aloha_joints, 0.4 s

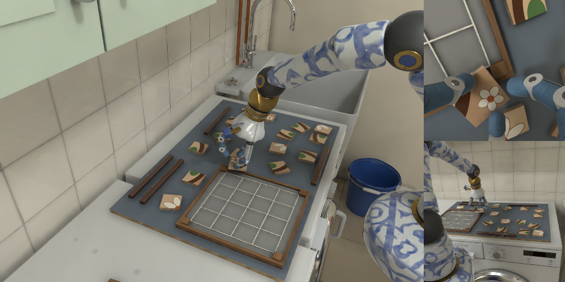R joints -36 38 -47 103 51 40 12, 596 21 72, 31 5 -95, 63 -76 16, 39, tips 0 -30 146, 20 11 144, -24 18 146. Torso joints 518. Base. Camera 307 768 651, 36 -75 -55, -90 -44 2
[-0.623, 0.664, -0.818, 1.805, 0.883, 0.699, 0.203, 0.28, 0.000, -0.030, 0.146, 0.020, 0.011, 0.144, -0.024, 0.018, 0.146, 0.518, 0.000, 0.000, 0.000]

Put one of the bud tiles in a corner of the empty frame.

[-0.809, 0.732, -0.902, 1.802, 0.867, 0.667, 0.573, 0.17, 0.000, -0.025, 0.145, 0.020, 0.011, 0.144, -0.019, 0.011, 0.144, 0.518, 0.000, 0.000, 0.000]
